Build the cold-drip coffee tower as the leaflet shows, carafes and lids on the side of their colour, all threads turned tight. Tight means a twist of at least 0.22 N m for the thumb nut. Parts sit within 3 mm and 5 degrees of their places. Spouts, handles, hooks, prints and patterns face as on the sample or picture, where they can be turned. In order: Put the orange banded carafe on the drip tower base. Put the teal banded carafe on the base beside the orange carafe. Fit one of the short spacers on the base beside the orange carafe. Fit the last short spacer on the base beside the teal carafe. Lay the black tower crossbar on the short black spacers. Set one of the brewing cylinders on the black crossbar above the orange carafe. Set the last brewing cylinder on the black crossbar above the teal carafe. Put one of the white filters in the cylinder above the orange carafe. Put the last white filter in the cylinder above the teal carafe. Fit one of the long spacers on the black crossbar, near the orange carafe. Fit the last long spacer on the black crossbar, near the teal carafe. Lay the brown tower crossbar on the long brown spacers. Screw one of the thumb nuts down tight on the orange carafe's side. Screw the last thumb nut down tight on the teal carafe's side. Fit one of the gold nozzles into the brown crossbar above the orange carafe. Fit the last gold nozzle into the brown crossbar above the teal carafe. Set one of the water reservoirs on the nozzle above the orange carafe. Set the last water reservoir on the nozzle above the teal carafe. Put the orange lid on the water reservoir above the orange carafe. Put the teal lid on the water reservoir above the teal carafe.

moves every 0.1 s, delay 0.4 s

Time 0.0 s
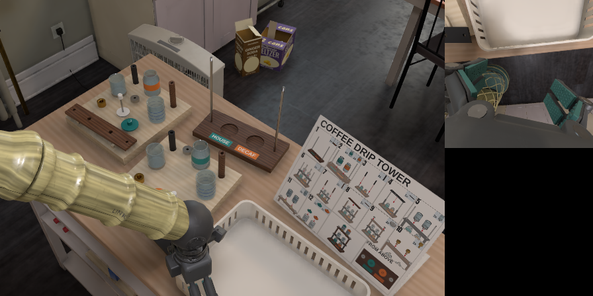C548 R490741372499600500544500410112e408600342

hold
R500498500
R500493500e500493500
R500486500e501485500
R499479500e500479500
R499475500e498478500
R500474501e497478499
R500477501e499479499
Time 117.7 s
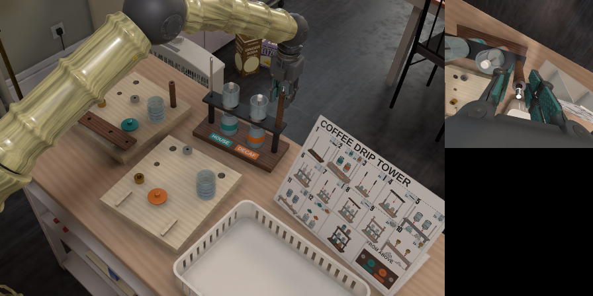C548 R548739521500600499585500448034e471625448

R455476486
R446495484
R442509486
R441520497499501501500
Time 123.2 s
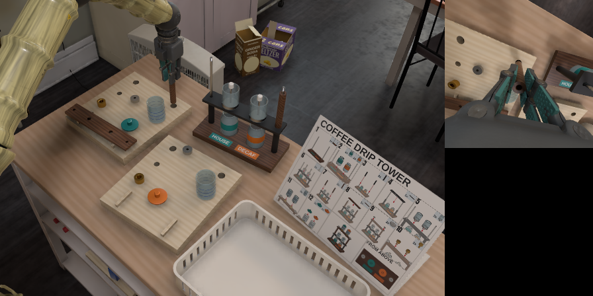C548 R461761571500600500583500445017e422630485

R528442486500499500500
R530443486500498500500
R531444485
R530446485
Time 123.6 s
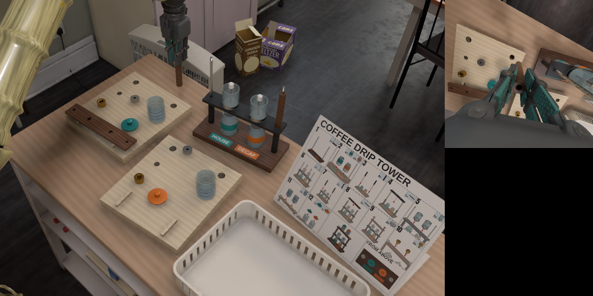C548 R469737567500600500584499445017e424617477

R528449485499499500500
R525457487
R522466490
R516483492
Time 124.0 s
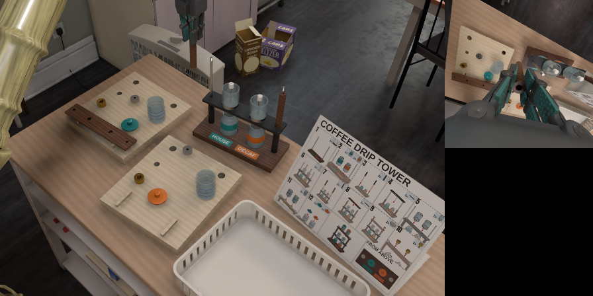C548 R482712561500600500585500447017e429605466

R511497495
R505505497
R501507499
R499505500
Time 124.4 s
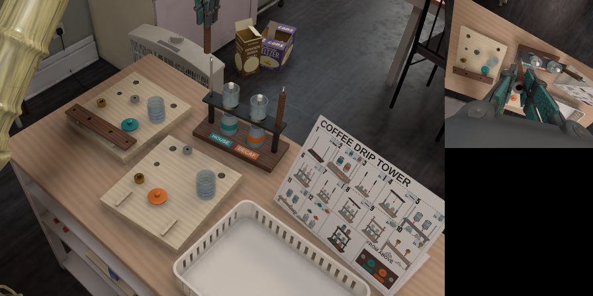C548 R493695555500600499585500448017e433599459

R499502500
R499501500
hold
hold
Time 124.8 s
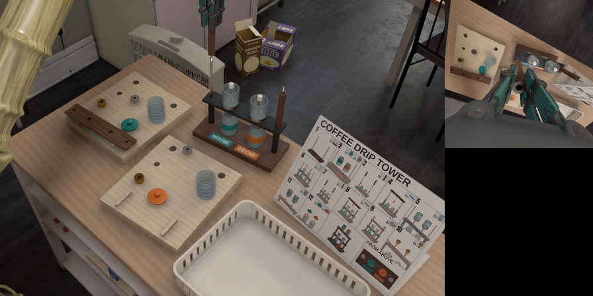C548 R495697554500600499585499447017e435600458

hold
hold
hold
R499499500
hold
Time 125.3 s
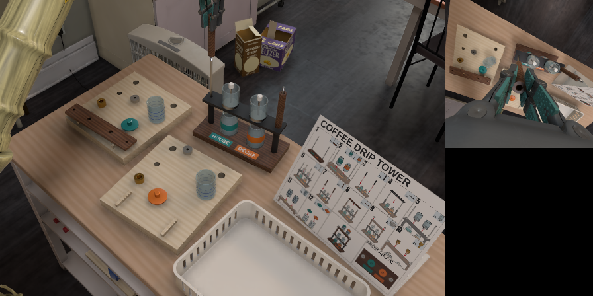C548 R495698554500600499585499447017e435600458

hold
R499500500
R499502500501500500500
R499505500
R499505500
R499505500
R499504500
R499505500
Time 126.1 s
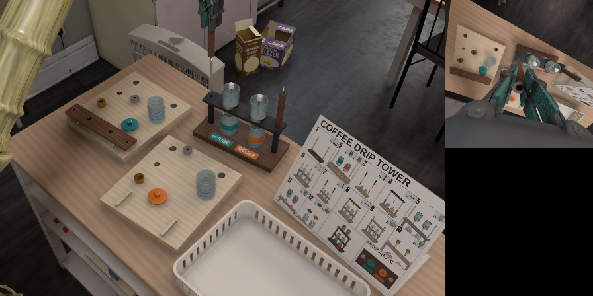C548 R495699554500600500585500447017e435600458

R499505499
R499505499
R500504500
R500505500
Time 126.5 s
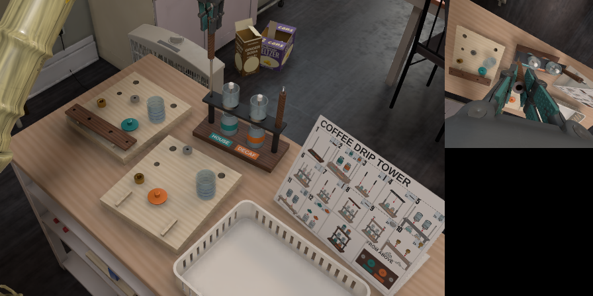C548 R495701554500600500585500447017e436600459

R499505500
R499504500
hold
hold
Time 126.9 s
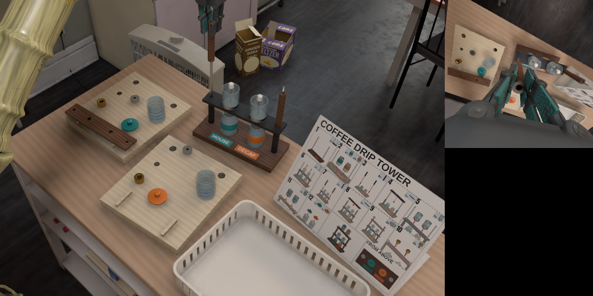C548 R495703554500600500585500447017e436601459

hold
R499503500
R499509500
R500521500
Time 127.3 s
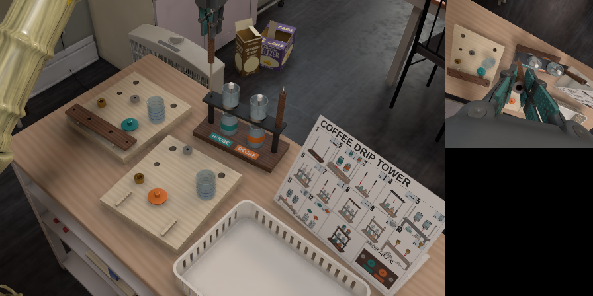C548 R495705554500600500585500447017e436602459

R500531500
R500538500
R500539500
R499539500
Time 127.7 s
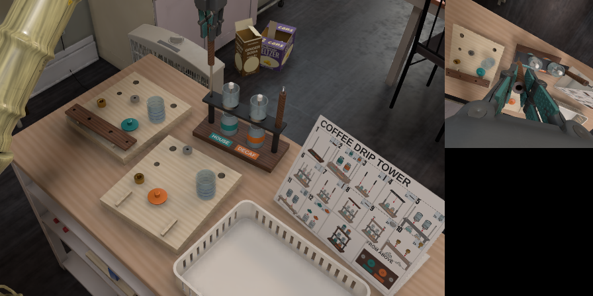C548 R494708554500600500585500447016e436602460

R499538500
R499533500
R499528500
R500519500
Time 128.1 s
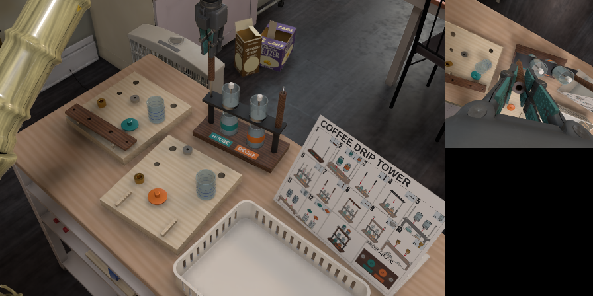C548 R495724555500600500585500447016e439608464

R499511499
R499505499
R499503500
hold
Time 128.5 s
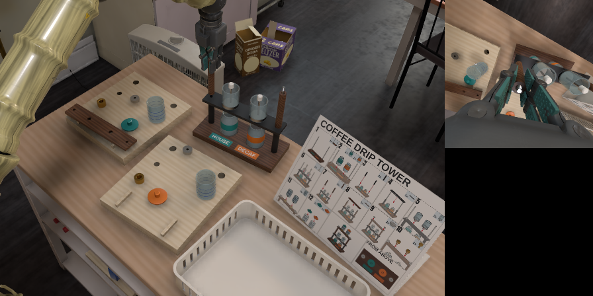C548 R495738555500600500585500447016e441616468

hold
hold
hold
R499499499500500500517
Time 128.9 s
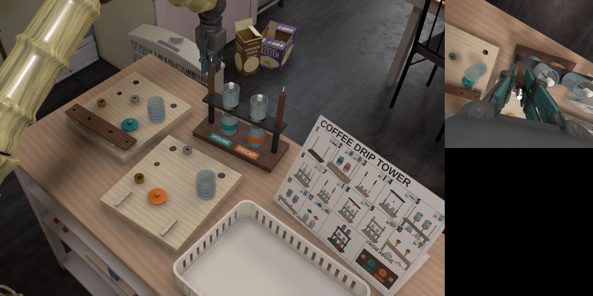C548 R495741555500600500585500447016e441618469

hold
R500499500
hold
R499497500
R499493500
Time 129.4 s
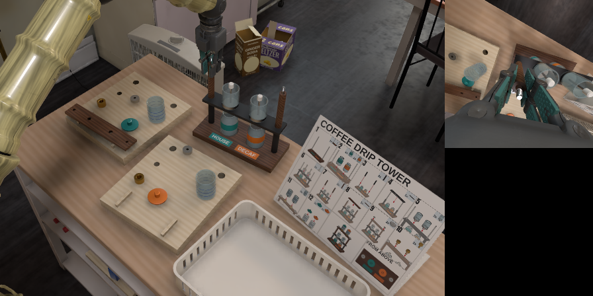C548 R495741554500600500585500447025e441618469

R499484500
R499474499
R496465497
R490461493500499500540
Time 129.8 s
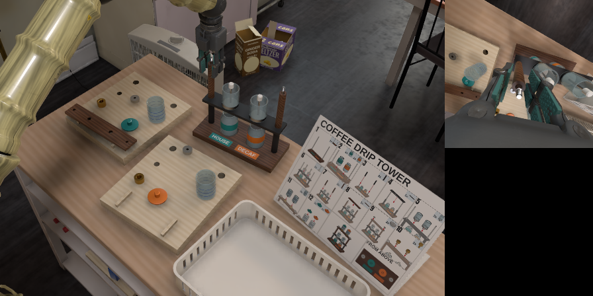C548 R495740555500600500585500447034e441617469

R478472485500497500540
R467487476499493500540
R458505474499486500523
R452518477500480500500
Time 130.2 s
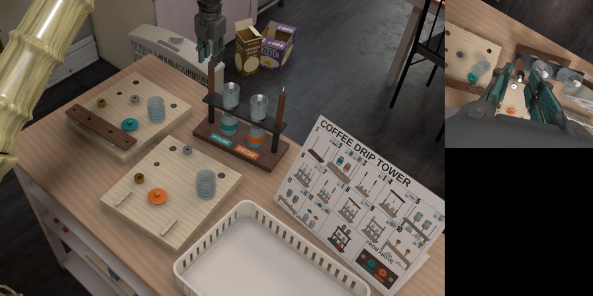C548 R494728554500600500585500448034e440611466

R449528483500476500500
R448532488499473500500
R449533494499472500500
R448535497499471500500
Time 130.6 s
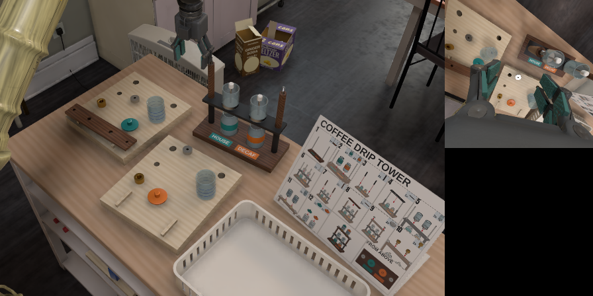C548 R479725544500600500592500461077e433598458

R450535498500471501500
R450536499500472501500
R450536501500472501500
R451535502500472500500
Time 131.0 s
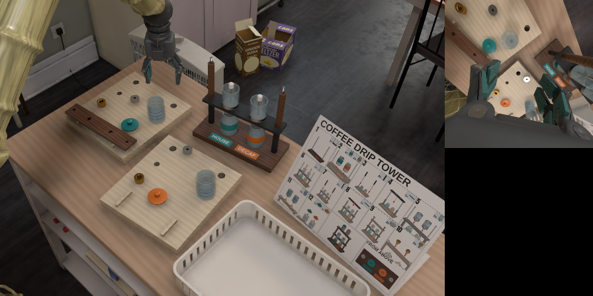C548 R456739539501600500600499502077e430596458

R450536502500472500500
R449537502500472500500
R452536502500476500500
R454535501500480501500
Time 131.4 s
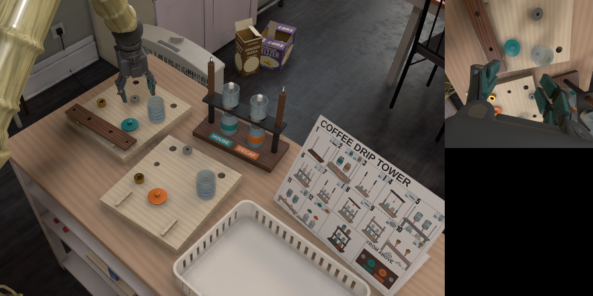C548 R435755538500600500590500544077e427602464

R461533501500486501500
R470530501500493500500
R480524501500497500500
R489518500
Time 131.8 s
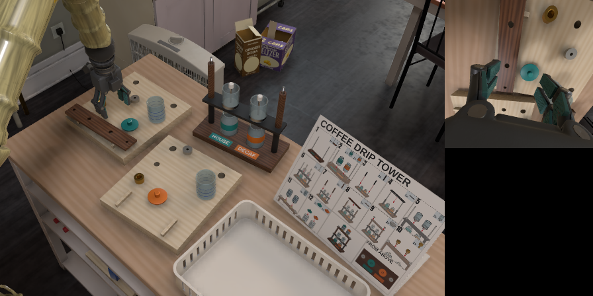C548 R413771539501600500566500575077e420610475

R496510500
R499505499
R500501500
hold
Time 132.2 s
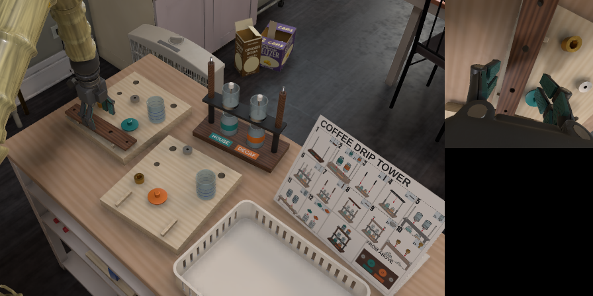C548 R402784539501600499558500582077e412620483

hold
hold
hold
hold
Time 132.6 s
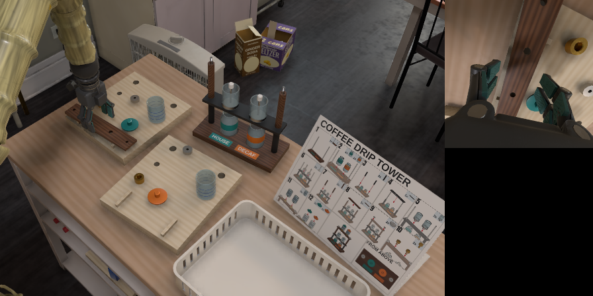C548 R401786539501600499558500582077e411622484

hold
hold
R501500500
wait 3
R499504500
R499508500
